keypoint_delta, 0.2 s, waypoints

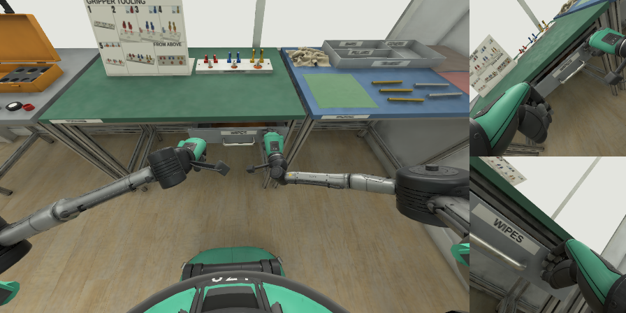R 140 534 472, -2 65 76, -3 -76 65, 6, tips 15 36 124, 21 57 126, 4 57 125, -13 58 122, -28 60 109. L -102 435 280, 0 99 14, -8 14 -99, 0, tips 21 -44 80, 18 -48 124, 6 -43 75, -10 -40 66, -22 -38 60. Base. Head -3 46. Camera 1248, 1 82 57, 100 -1 0

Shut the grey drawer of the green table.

R499499509500506495500500502t500500500i500500500m500503501r500500500l500500500 L500500500t500500500i500500500m500500500r500500500l500500501 B500500500
